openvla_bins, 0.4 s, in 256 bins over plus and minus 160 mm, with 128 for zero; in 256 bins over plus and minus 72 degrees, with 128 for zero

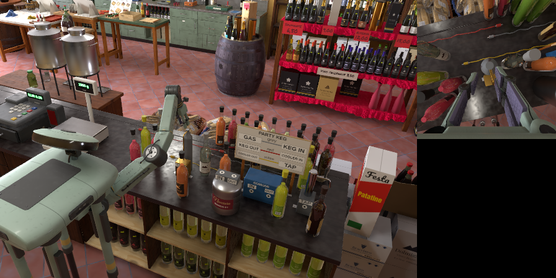R -147 -94 1906, 16 64 75, 81 36 -47, 34. Base. Camera 1306, 3 -84 -54

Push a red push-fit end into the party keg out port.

128 128 128 128 128 128 73 142 181 128
